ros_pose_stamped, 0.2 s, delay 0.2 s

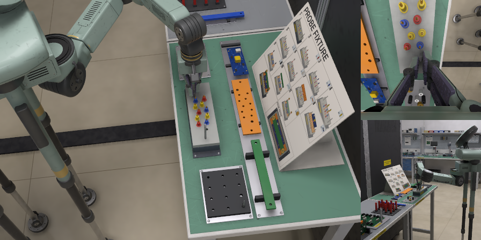R 585 -156 881, 0 0 -100, -93 37 0, 8. Camera 201 -952 1918, 23 55 -81, 89 -45 -6
pose: {position: {x: 0.5852, y: -0.1560, z: 0.8811}, orientation: {x: 0.561, y: -0.828, z: 0.001, w: 0.000}}
gripper: {position: 0.0080}

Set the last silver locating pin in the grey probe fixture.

pose: {position: {x: 0.5820, y: -0.1808, z: 0.9298}, orientation: {x: 0.561, y: -0.828, z: 0.001, w: -0.001}}
gripper: {position: 0.0160}
